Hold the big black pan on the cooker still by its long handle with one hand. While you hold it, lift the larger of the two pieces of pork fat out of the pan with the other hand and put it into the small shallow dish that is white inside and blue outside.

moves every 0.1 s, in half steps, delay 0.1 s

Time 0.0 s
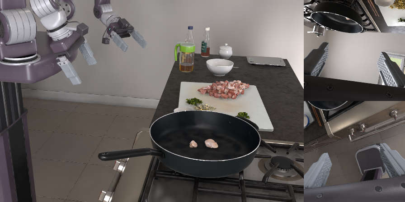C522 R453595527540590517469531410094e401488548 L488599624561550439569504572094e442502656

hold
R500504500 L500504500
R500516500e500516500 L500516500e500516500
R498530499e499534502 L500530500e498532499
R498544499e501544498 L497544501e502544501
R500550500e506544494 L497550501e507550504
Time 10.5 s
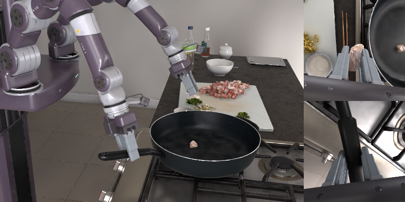C522 R489644487528594480559467427029e439534522 L544630587546588484470498405023e464542621

L469544588505486512500
L474556575505486512500
L478562559503488511500
L484552537502490508500
L490536522503494506500
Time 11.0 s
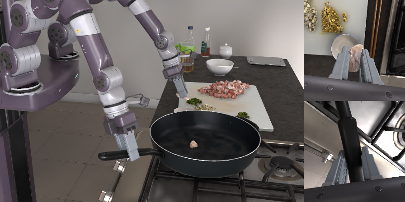C522 R489644487528594480559467427029e439534522 L537643608537592492482499402023e466543628

L494518510
hold
hold
L499498502
L501500503
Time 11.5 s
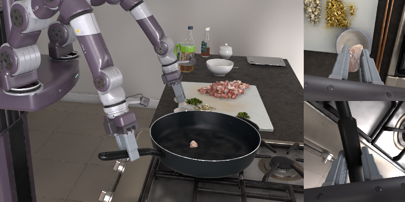C522 R489644487528594480559467427029e439534522 L536648611535594495485500401023e468546628

L503512502
L509526500
L513538501
L513546501
L509540500
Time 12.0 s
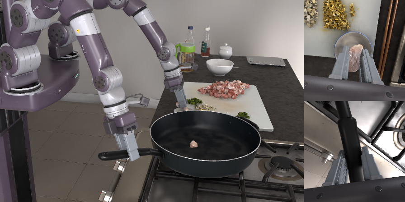C522 R489644487528594480559467427029e439534522 L539655611535594495485500401023e471551628

L503528502
L499518502
L499510502499498497516
L497506501
L497500501500500500500
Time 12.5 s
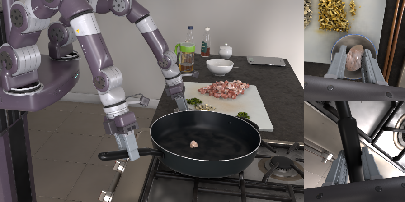C522 R489644487528594480559467427029e439534522 L540662611535593495486500401039e474557627

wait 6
L497498501
hold
hold
hold
R497496501500502500540 L496478503
R497496501500502500540 L492452502
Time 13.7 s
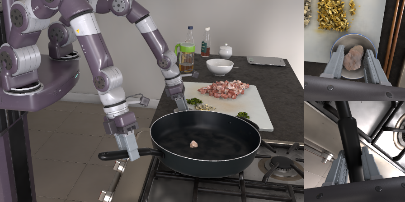C522 R489644487528594480559467427029e439534522 L540662611535594495485500401039e474557627

R497496501500502500540 L482426504
R496496503500502500532 L472410505500500500540
R490478506 L467406506500500500540
R482454511 L464412507500500500538
R477428517 L468430505
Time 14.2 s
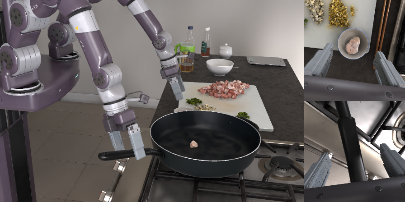C522 R489641488528594479558466426094e438532523 L534640612536593495485500401079e465542629

R472410521 L476452505
R471404523 L488476505
R471408523 L496492503
R477428517
R484452512
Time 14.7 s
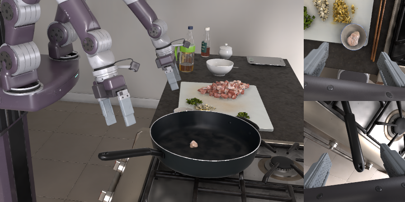C522 R482618493528594479558466426094e423519534 L530632612536593495486500401094e458534631

R492476507
R496490503
L497498501
hold
hold
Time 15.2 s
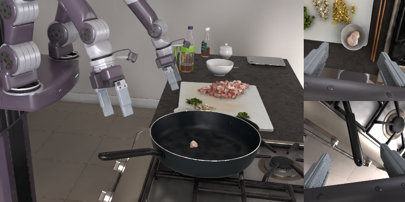C522 R480613494528594479558466426094e419517537 L530632612536593495486500401094e458534631

hold
hold
hold
hold
hold
